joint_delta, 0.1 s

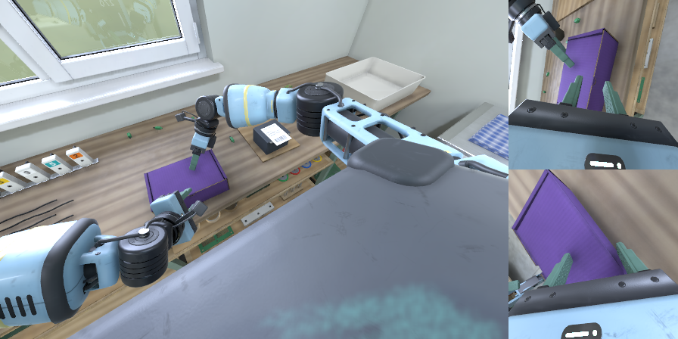R joints 101 21 -96 61 111 -59 -26, 609 -68 78, 0 49 -87, 85 -47 -26, 82. L joints 107 25 -116 129 12 -68 27, 433 -2 120, 67 -43 -61, -66 3 -75, 39. Torso joints 453. Base. Head -32 53. Camera 148 -38 559, 51 -32 -80, -53 -85 0

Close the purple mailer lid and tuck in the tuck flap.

R509488484498477490513499 L500499501499501499500500 B500500500
